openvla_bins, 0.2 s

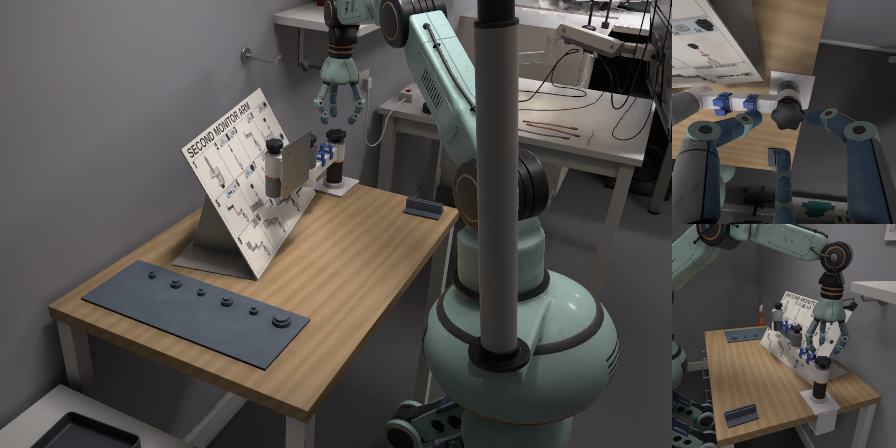R 1 -268 1643, -6 89 45, 76 -25 60, 58, tips 0 -37 147, 32 19 147, -32 19 147. Base. Camera 1529, 5 -88 -48

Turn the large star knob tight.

129 136 135 130 130 128 105 128 128 128 128 128 128 128 128 128 128 128 128
